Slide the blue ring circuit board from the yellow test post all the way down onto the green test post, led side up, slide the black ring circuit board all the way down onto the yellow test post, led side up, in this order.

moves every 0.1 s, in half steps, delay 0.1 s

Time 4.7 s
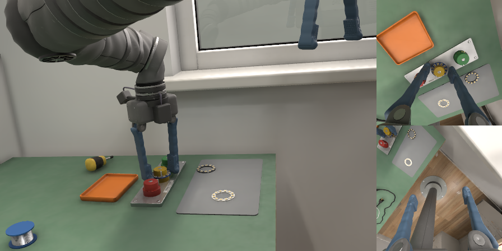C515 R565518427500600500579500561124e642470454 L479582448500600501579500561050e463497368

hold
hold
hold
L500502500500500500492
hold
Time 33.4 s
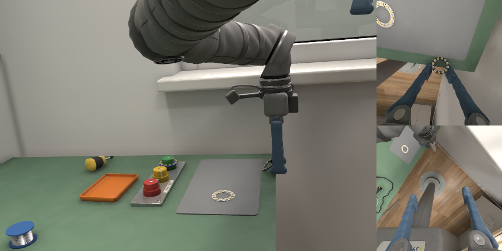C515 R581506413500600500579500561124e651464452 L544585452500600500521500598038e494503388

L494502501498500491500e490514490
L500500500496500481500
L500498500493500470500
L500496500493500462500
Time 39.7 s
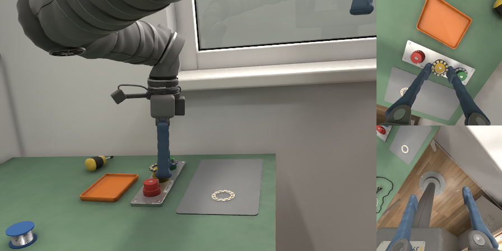C515 R581506413500600500579500561124e651464452 L481580448490599499497501600042e465496371

L500508500
L500508500
L500512500
L502512500
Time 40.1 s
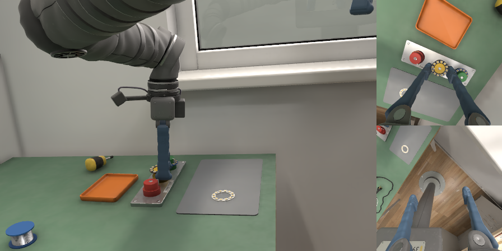C515 R581506413500600500579500561124e651464452 L481581449490599499497501600042e465496371

L500514500
L500512500
L500510500
hold
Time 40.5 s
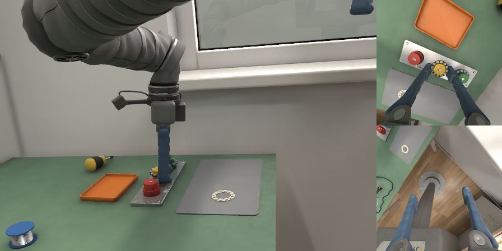C515 R581506413500600500579500561124e651464452 L481583449490599499497501600042e466497371

hold
hold
L500502500500500500506
hold
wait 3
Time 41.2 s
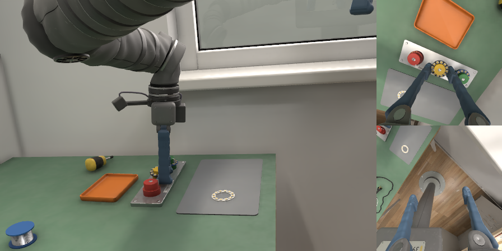C515 R581506413500600500579500561124e651464452 L481583448490599499497501600042e466498371

hold
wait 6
L498496502507500495504
L496492501516500491500
L494486501523500484500
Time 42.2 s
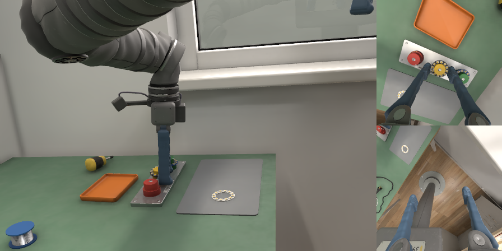C515 R581506413500600500579500561124e651464452 L481583449491600500497499600048e466498371

L494484501525502484500
L496488499519502487500
hold
hold
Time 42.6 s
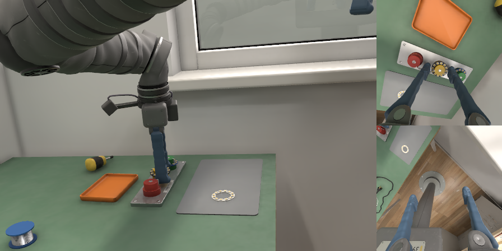C515 R581506413500600500579500561124e651464452 L480581449498599512497488599051e459500363

hold
L498500500
L498500500500500500485
hold
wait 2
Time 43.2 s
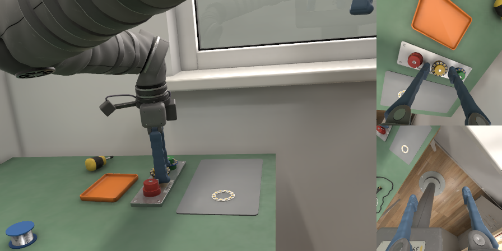C515 R581506413500600500579500561124e651464452 L480581449499599513498487599051e457500361

hold
hold
hold
L500500500500500500493
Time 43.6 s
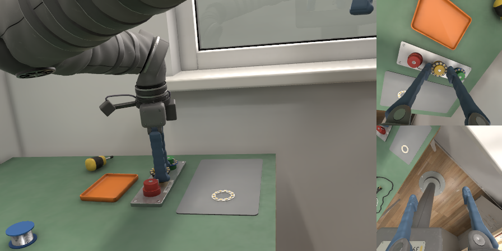C515 R581506413500600500579500561124e651464452 L480581449499599514498486599042e458500361

hold
hold
L500500498498500500500
L500500498491500496500
